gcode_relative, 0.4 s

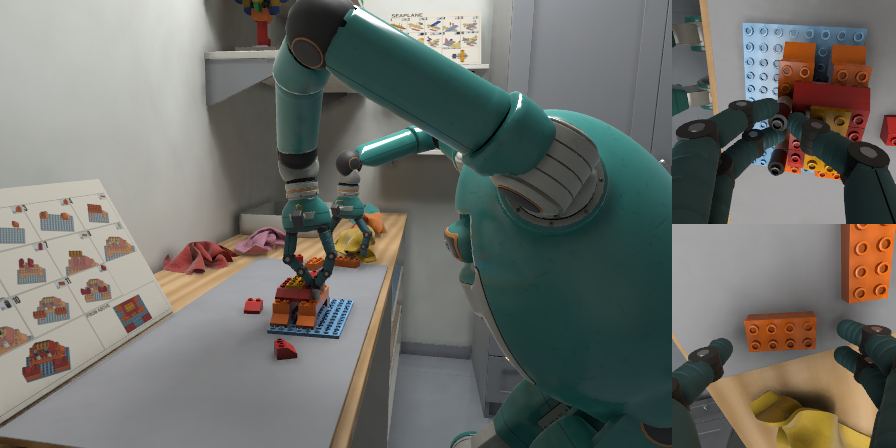R 414 -403 57, 1 1 -100, 96 -29 0, 81, tips 0 -50 146, 12 49 147, -12 48 146. L 422 29 97, -15 4 -99, 99 -2 -15, 2, tips 0 10 145, 12 -12 146, -12 -5 146. Base. Camera 259 883 338, 14 -98 -16, -99 -14 1

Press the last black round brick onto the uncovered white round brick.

T1 G91 G1 X-1.3 Y-0.1 Z-6.7 A0.0 B0.0 C0.0 S76.2
T1 M100 (thumb) 0.0 5.2 0.0
T1 M100 (index) 0.0 -3.9 0.3
T1 M100 (middle) 0.0 -4.3 0.0
T2 G91 G1 X0.3 Y-0.2 Z-1.8 A0.0 B0.0 C0.0 S0.0
T2 M100 (thumb) 0.0 2.1 2.5
T2 M100 (index) 0.0 -3.9 1.5
